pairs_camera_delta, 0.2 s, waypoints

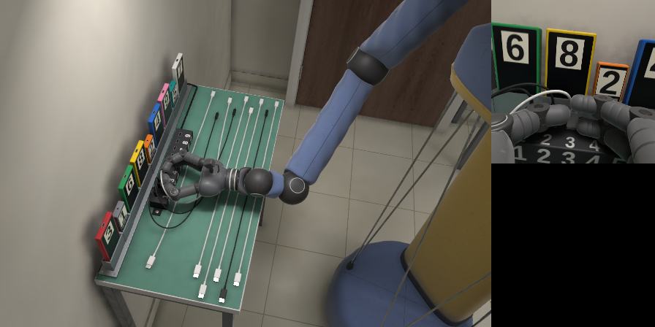R -225 26 1265, -99 -9 14, 16 -81 57, 3, tips 0 -15 159, 15 6 160, -15 15 161. Base. Camera 1889, 4 -61 -79

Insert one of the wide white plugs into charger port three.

position x=-2 y=+2 z=+6 rotation rx=+0.3 ry=+1.3 rz=-0.4 grip=-3 thumb thumb_x=+0 thumb_y=+19 thumb_z=-12 index index_x=+0 index_y=-12 index_z=-8 middle middle_x=+0 middle_y=-18 middle_z=-10 | base forward=+0 left=+0 turn_left=+0.0
